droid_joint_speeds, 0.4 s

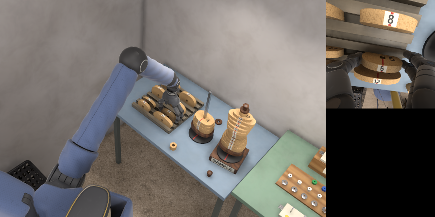R joints 19 131 -116 89 2 39 -86, -168 -1029 57, 0 -1 -100, -94 34 0, 105, tips 0 -59 179, 15 70 178, -15 66 179. Torso joints 475. Base. Camera -445 397 1645, 15 -67 -73, -96 -29 7

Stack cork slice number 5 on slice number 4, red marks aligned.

[-0.17, 0.18, 0.11, 0.03, -0.05, 0.13, 0.02, 0.41, 0.000, 0.000, 0.000, 0.000, 0.000, 0.000, 0.000, 0.000, 0.000, -0.002, 0.000, 0.000, 0.000]
